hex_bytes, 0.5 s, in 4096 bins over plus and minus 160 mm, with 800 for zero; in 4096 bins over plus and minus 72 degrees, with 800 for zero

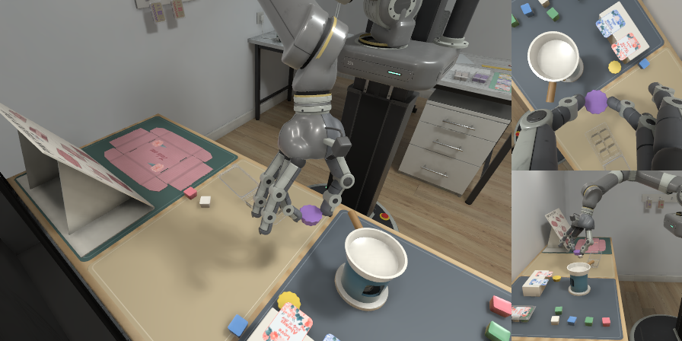R 101 375 351, 5 94 -34, -97 -3 -22, 37, tips 0 -32 175, 30 95 176, 0 28 178, -30 95 176. Base. Camera 535, 0 63 78, 100 0 0

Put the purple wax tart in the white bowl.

BEC49F8AA73C7EDA0ADAE800800800800800800800800800800800800800800800
